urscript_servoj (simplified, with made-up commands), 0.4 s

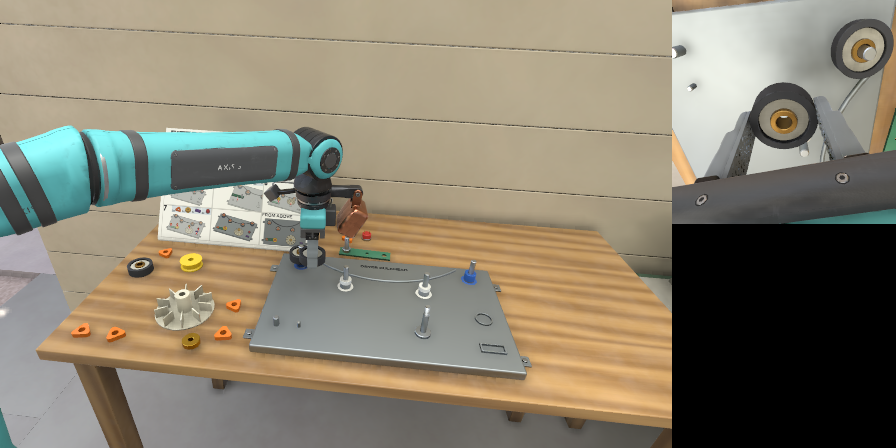R joints 20 2 98 0 80 42, 641 -211 115, 0 1 -100, 88 47 0, 54. Camera 29 -547 595, 78 36 -50, 44 -90 4
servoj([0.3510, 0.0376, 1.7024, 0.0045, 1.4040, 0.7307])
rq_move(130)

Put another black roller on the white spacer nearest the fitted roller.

servoj([0.4125, 0.1375, 1.6024, 0.0007, 1.4000, 0.6697])
rq_move(152)
